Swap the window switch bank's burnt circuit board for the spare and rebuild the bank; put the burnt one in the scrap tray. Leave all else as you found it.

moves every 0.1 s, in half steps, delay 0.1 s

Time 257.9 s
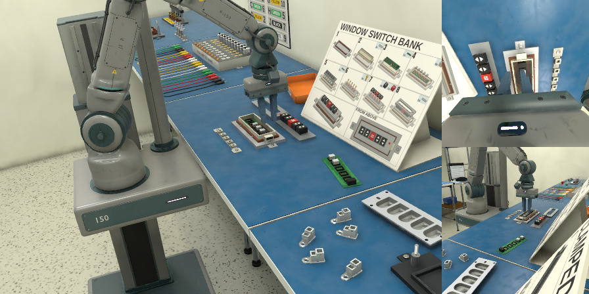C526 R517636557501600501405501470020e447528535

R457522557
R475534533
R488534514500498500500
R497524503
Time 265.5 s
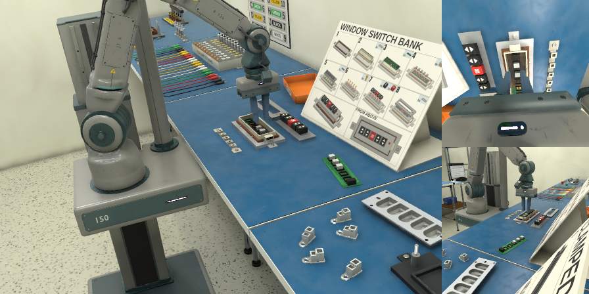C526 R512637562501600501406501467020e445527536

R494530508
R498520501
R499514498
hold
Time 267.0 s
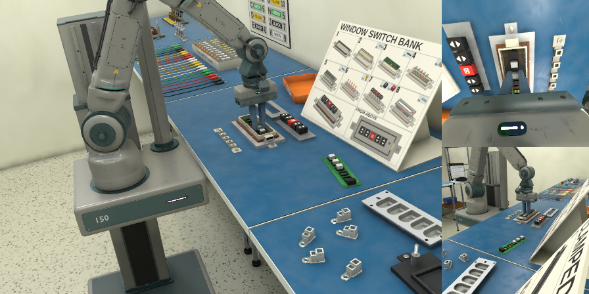C526 R510643563501600501406501467013e447529537

R522458468500502500500
R540464439500504500500
R554482418501506502500
R563498405501508502500
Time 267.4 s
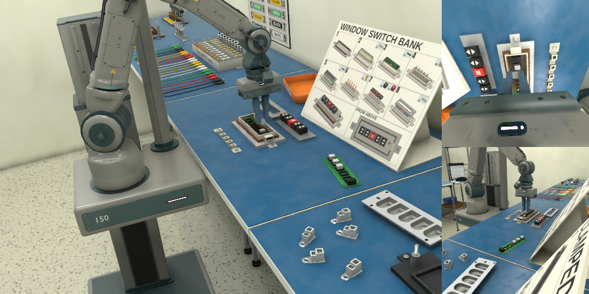C526 R514636558501600501405501468013e445528535

R566502402500508500500
R566502402499508498500
R566502402499508498500
R566502402500508500500
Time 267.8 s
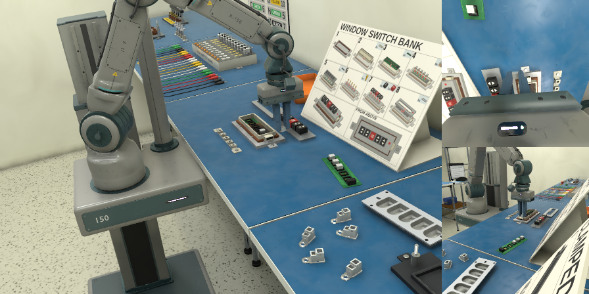C526 R527635539501600501404501473013e453531529

R565502400500508500500
R566502402500508500500
R566502402499508498500
R566502402499508498500
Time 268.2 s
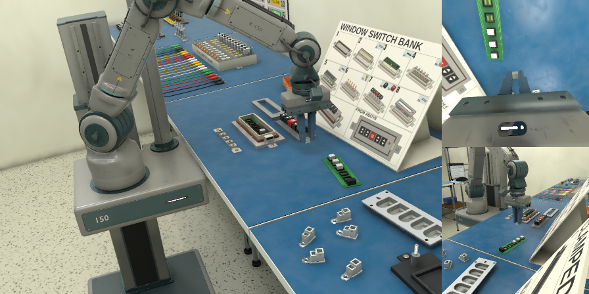C526 R541636519500600501402501478013e463537521

R564504403499508498500
R556514418500506500500
R540530441498506501500
R522536468
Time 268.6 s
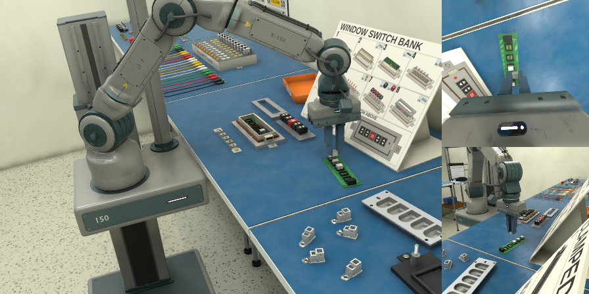C526 R554637501501600502401501483013e473547513

R508528487
R501514497
hold
hold
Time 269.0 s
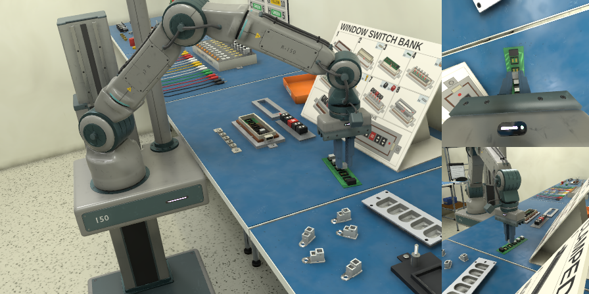C526 R557642496501600501401501485013e477551511

R500498500
hold
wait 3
R499510498
R499518498
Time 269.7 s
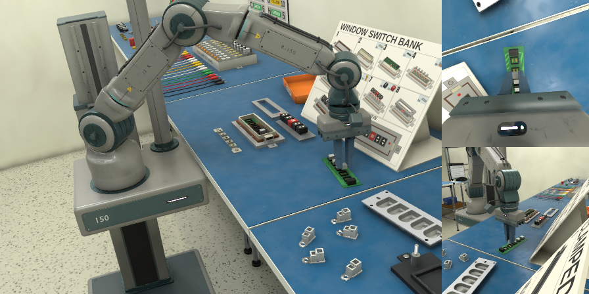C526 R557642496501600501401501485013e477551511

R499522496
R499514498
hold
R500502500
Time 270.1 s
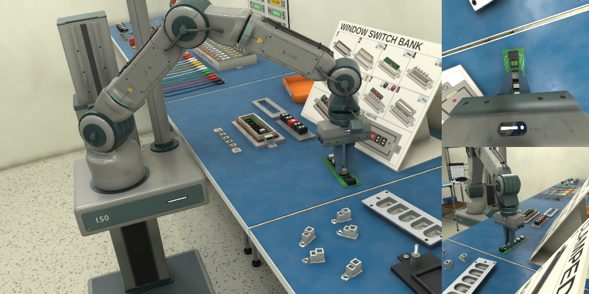C526 R557646496501600501401501485013e477552511

hold
hold
R500500500500500500510
R500500500500500500507
hold
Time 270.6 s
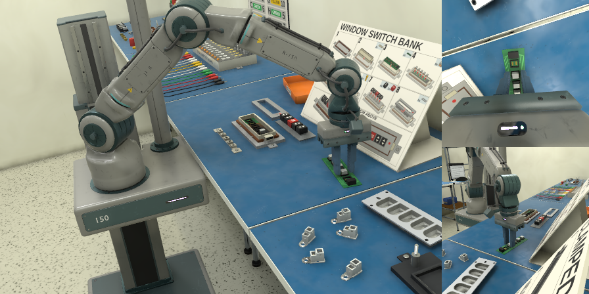C526 R557646496501600501401501485021e478552511

hold
R498492501
R498482501
R494464508
R486450521502498499500
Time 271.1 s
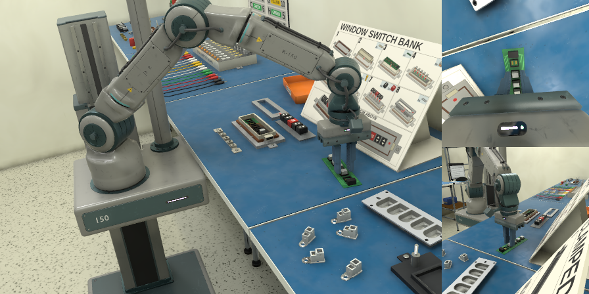C526 R556645496501600501401501485020e477552511

R468452546502496499500
R451470570500494500500
R439488586500492500500
R436496591500492500500
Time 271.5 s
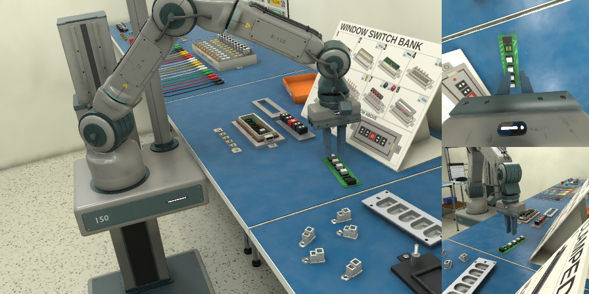C526 R551637504501600501402501482020e470544515

R436498589500492500500
R436498591500492500500
R436496591501492502500
R436496591501492502500
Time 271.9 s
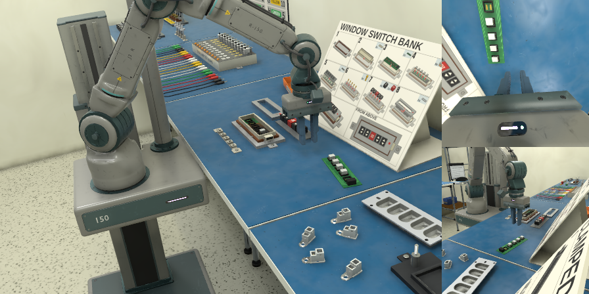C526 R538636522501600501403502477020e460536523

R436496591501492502500
R434496592500492500500
R436496591500492500500
R436496591500492500500
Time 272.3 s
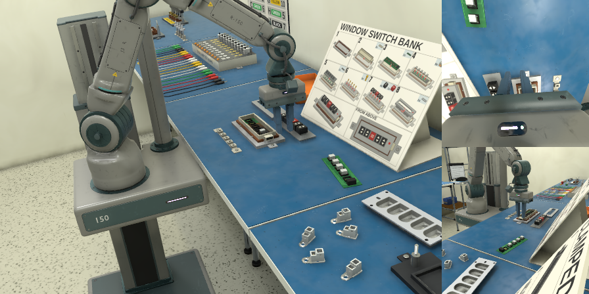C526 R525636540501600501404501471020e451530530

R445506580500492500500
R457524557
R477534532
R490534514
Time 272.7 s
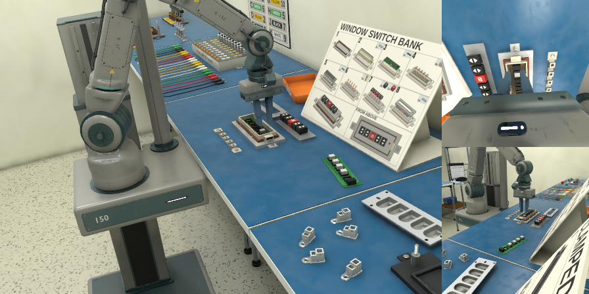C526 R514637556501600500406501467020e445528535

R497524503
R500518500
R499510498
hold
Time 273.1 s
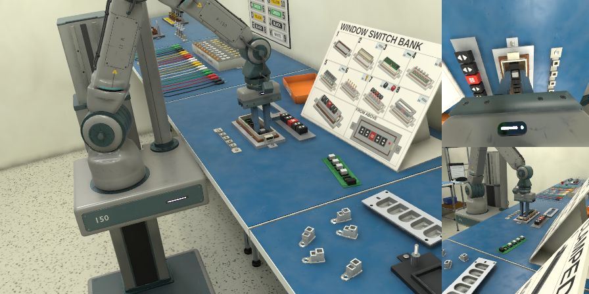C526 R512643558501600501406501467020e448529535

hold
R502500499
hold
R500500500
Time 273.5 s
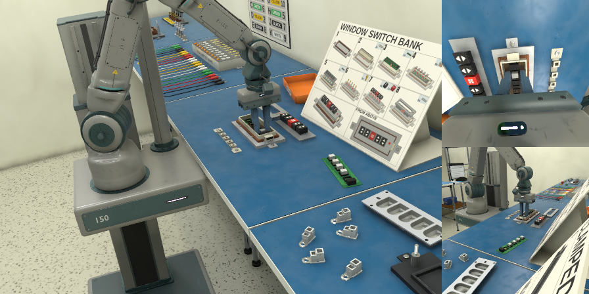C526 R512643557501600501406501467020e448529535

hold
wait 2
R500500500500498500487
hold
hold
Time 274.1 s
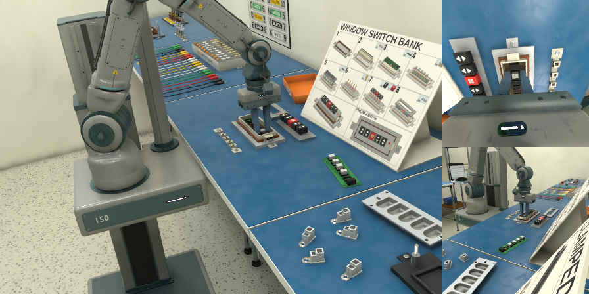C526 R512643557501600501406501467020e448529535

hold
R500492500
R500480500
R507466487500502500500
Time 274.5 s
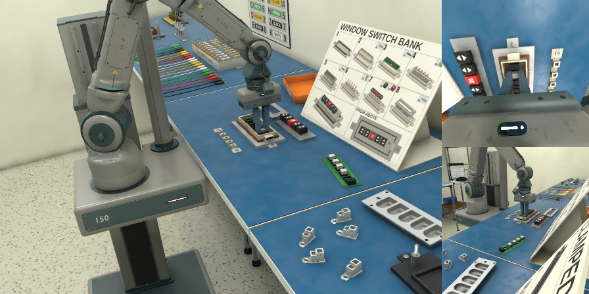C526 R512642558501600501406501466013e448529535

R521458466500504500500
R540464439501506502500
R552482419501506502500
R561498406500506500500
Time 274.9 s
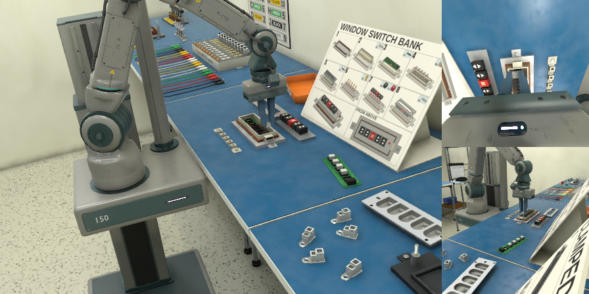C526 R518635550500600501405501469013e446528533

R563502401500508500500
R565500400500508500500
R564502403500508500500
R563502401499508498500
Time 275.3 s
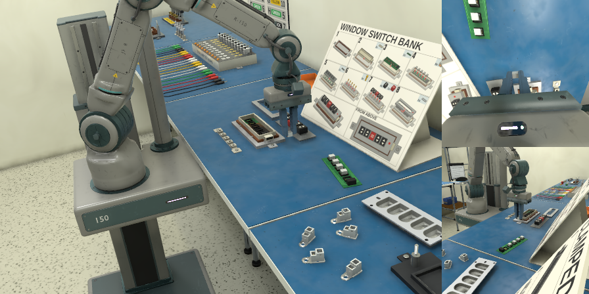C526 R531635530500600501404500473013e454532527

R563502401499508498500
R563502401499508498500
R564502403500508500500
R564502403500508500500
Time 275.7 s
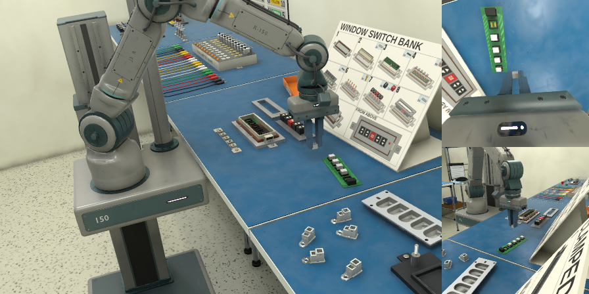C526 R544636510501600501402501479013e464538519

R564504403498508501500
R554514416497506499500
R538530440499504498500
R521534466
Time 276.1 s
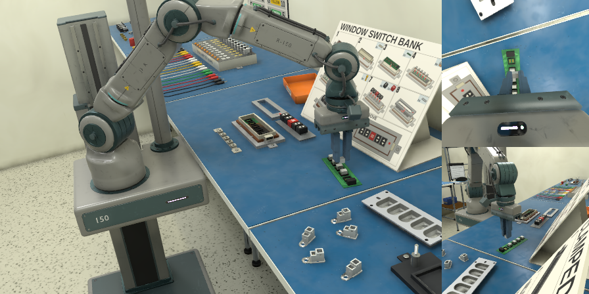C526 R556637493500600501401500484013e474549511

R508528487
R504512499
hold
R500502500
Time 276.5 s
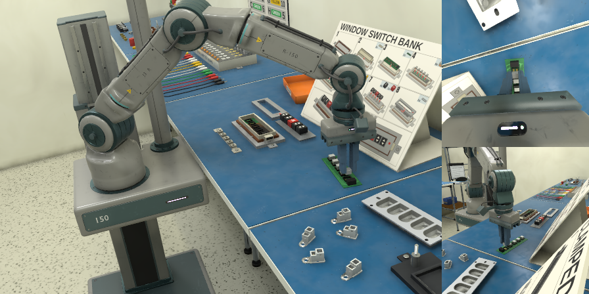C526 R558642490501600501401501484013e477553508

hold
hold
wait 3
R500508500
R500518500
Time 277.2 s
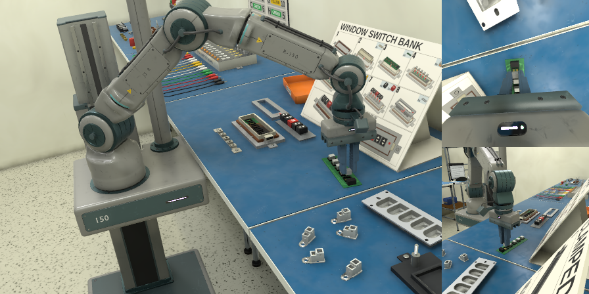C526 R558642490501600501401501484013e477553508

R498522501
R498516501
R500508500
hold
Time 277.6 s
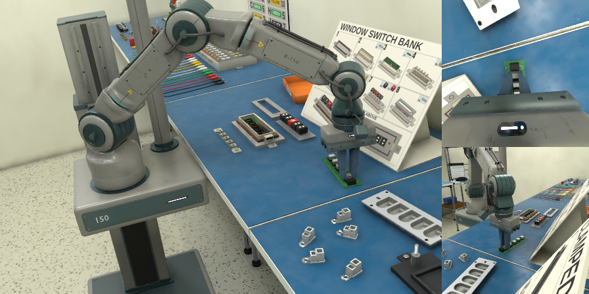C526 R557646490501600501401501484013e478554508

hold
hold
R498500501500500500510
hold
hold
